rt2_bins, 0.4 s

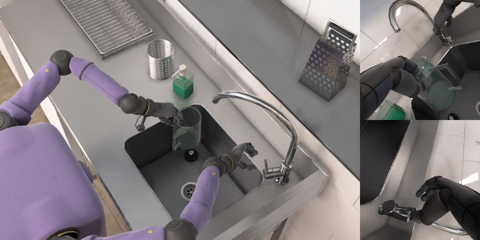R 749 -237 1034, 67 -48 -57, 62 78 7, 34, tips 17 15 105, 26 65 106, 7 65 106. L 612 54 1023, 31 -13 -94, -87 36 -33, 0, tips 17 -33 105, 26 -48 106, 7 -48 106. Camera 123 -771 2372, 31 50 -81, 84 -55 -2

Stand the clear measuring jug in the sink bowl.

0 128 128 128 128 128 128 148 128 128 128 128 128 128 128 128 128 152 95 64 129 130 134 255 128 128 128 128 128 128 128 128 128
